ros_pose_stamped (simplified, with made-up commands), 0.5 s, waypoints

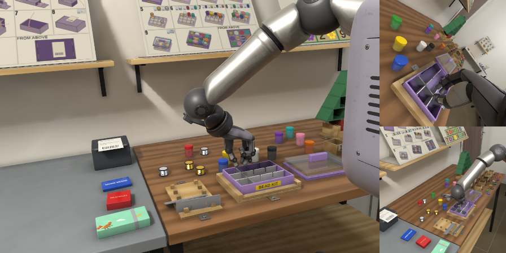R 490 -2 78, 3 -8 -100, 9 -99 8, 8, tips 13 29 104, 20 50 105, 5 49 106, -9 34 55. Base. Camera -138 321 367, 92 -29 -26, -32 -95 -7
pose: {position: {x: 0.4899, y: -0.0022, z: 0.0781}, orientation: {x: 0.998, y: 0.045, z: 0.016, w: 0.041}}
gripper: {position: 0.0080}
thumb: {thumb_x: 0.0128, thumb_y: 0.0291, thumb_z: 0.1040}
index: {index_x: 0.0201, index_y: 0.0500, index_z: 0.1051}
middle: {middle_x: 0.0051, middle_y: 0.0494, middle_z: 0.1055}
ring: {ring_x: -0.0085, ring_y: 0.0338, ring_z: 0.0552}
base: {forward: 0.0000, left: 0.0000, turn_left: 0.000}

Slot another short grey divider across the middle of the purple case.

pose: {position: {x: 0.4658, y: 0.0614, z: 0.0876}, orientation: {x: 0.931, y: 0.364, z: 0.000, w: 0.022}}
thumb: {thumb_x: 0.0129, thumb_y: 0.0290, thumb_z: 0.1040}
index: {index_x: 0.0201, index_y: 0.0498, index_z: 0.1051}
middle: {middle_x: 0.0051, middle_y: 0.0493, middle_z: 0.1055}
ring: {ring_x: -0.0085, ring_y: 0.0334, ring_z: 0.0551}
